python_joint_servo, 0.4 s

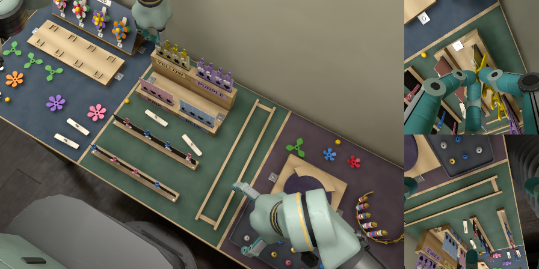R joints 78 60 -75 136 -126 105 94, 365 -218 199, 6 17 -98, -62 78 9, 135, tips 0 -76 146, 65 37 147, -65 38 146. L joints 100 23 -117 58 -98 91 5, 638 221 185, 0 3 -100, 100 1 0, 3, tips 0 18 144, 4 1 145, -6 0 145. Torso joints 414. Base. Camera 224 -139 897, 32 16 -93, 51 -86 3
right.servo_j([1.359, 1.039, -1.316, 2.374, -2.199, 1.838, 1.641])
right.gripper.move(0.135)
right.move_thumb(0.000, -0.076, 0.146)
right.move_index(0.065, 0.037, 0.147)
right.move_middle(-0.065, 0.038, 0.146)
left.servo_j([1.742, 0.393, -2.037, 1.019, -1.717, 1.589, 0.087])
left.gripper.move(0.003)
left.move_thumb(0.000, 0.018, 0.144)
left.move_index(0.004, 0.001, 0.145)
left.move_middle(-0.006, 0.000, 0.145)
torso.move(0.414)
base.move(0.000, 0.000, 0.000)

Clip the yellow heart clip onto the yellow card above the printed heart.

right.move_middle(-0.066, 0.038, 0.146)
left.servo_j([1.738, 0.393, -2.036, 1.018, -1.718, 1.585, 0.089])
left.gripper.move(0.018)
left.move_thumb(0.000, 0.002, 0.136)
left.move_index(-0.021, 0.013, 0.125)
left.move_middle(0.018, 0.011, 0.127)
